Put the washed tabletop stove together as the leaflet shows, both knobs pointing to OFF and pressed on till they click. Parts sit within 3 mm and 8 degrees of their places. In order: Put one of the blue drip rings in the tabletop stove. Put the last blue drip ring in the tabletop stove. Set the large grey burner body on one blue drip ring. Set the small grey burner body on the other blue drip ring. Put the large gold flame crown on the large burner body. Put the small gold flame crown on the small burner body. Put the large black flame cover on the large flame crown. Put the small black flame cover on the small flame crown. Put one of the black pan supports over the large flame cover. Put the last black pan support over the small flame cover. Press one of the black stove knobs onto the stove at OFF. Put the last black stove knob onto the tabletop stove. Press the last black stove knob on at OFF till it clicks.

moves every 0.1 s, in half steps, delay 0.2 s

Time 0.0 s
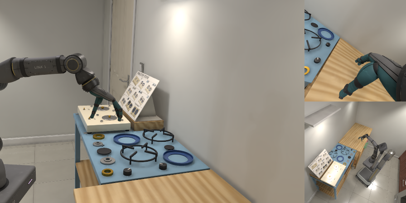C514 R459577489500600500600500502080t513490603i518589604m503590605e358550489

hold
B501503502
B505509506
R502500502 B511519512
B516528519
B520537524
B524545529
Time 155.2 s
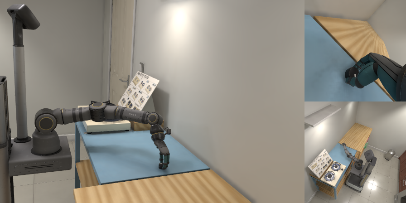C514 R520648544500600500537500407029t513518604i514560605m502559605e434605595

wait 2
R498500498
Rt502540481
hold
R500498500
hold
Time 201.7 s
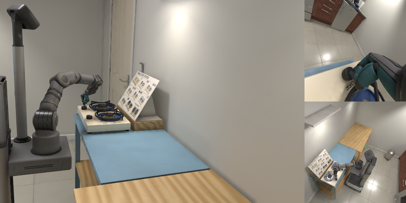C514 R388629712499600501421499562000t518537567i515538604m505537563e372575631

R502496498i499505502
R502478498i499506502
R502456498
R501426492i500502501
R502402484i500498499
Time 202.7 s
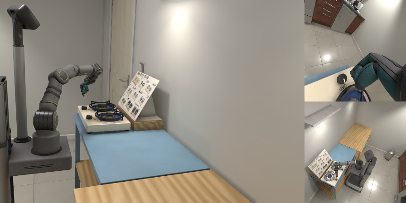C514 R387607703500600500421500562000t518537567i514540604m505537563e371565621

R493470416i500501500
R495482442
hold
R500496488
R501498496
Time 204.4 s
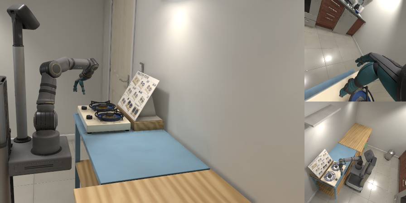C514 R385600687499600500421500562080t513491604i518589604m503586605e369555606

hold
hold
hold
hold
hold
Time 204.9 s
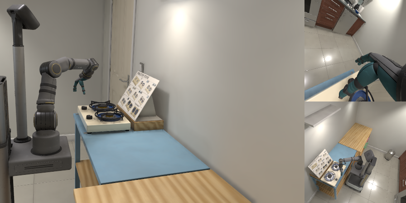C514 R385600687499600500421500562080t513489603i518589604m503590605e369555606

hold
hold
hold
hold
hold
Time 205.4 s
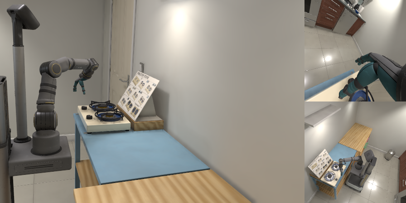C514 R385600687499600500421500562080t513489603i518589604m503590605e369555606

done
